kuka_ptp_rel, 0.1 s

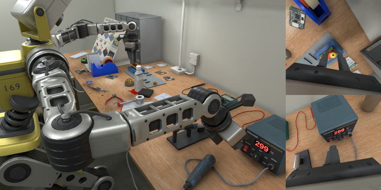R joints 102 97 -102 96 -99 52 12, 456 -562 69, 63 -11 -77, -17 -99 0, 0. L joints 96 40 -93 68 94 -93 154, 553 276 65, 0 0 -100, 81 58 0, 29. Torso joints 230. Base. Camera 9 -834 460, 43 78 -46, 87 -49 -2

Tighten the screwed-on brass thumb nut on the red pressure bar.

L: PTP_REL {A1 0.02, A2 0.20, A3 0.00, A4 0.42, A5 -0.04, A6 0.04, A7 0.28}
L: GRIP(12.0)
